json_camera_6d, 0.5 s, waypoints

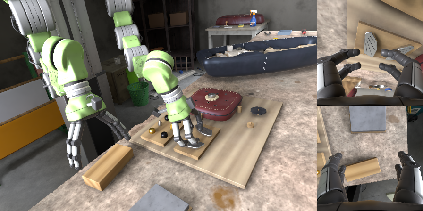R -151 113 549, 31 93 20, -69 36 -63, 126, tips 18 -74 147, 18 74 147, -18 74 147, -18 -74 147. L 114 104 659, 46 84 31, 33 -48 81, 42, tips 18 29 131, 18 -29 131, -18 -29 131, -18 29 131. Base. Camera 472, -12 -88 -47
{"right": {"position": [-0.151, 0.113, 0.549], "rotation": [0.658, -0.058, -0.751, -0.689, 0.357, -0.631], "gripper": 0.126, "thumb": [0.018, -0.074, 0.147], "index": [0.018, 0.074, 0.147], "middle": [-0.018, 0.074, 0.147], "ring": [-0.018, -0.074, 0.147]}, "left": {"position": [0.114, 0.104, 0.659], "rotation": [-0.824, 0.269, 0.498, 0.334, -0.480, 0.811], "gripper": 0.042, "thumb": [0.018, 0.029, 0.131], "index": [0.018, -0.029, 0.131], "middle": [-0.018, -0.029, 0.131], "ring": [-0.018, 0.029, 0.131]}, "base": [0.000, 0.000, 0.000]}

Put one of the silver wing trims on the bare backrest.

{"right": {"position": [-0.151, 0.113, 0.549], "rotation": [0.658, -0.057, -0.751, -0.689, 0.357, -0.631], "gripper": 0.126, "thumb": [0.018, -0.074, 0.147], "index": [0.018, 0.074, 0.147], "middle": [-0.018, 0.074, 0.147], "ring": [-0.018, -0.074, 0.147]}, "left": {"position": [0.119, 0.128, 0.672], "rotation": [-0.819, 0.262, 0.510, 0.348, -0.481, 0.805], "gripper": 0.042, "thumb": [0.018, 0.029, 0.131], "index": [0.018, -0.029, 0.131], "middle": [-0.018, -0.028, 0.131], "ring": [-0.018, 0.029, 0.131]}, "base": [0.000, 0.000, 0.000]}
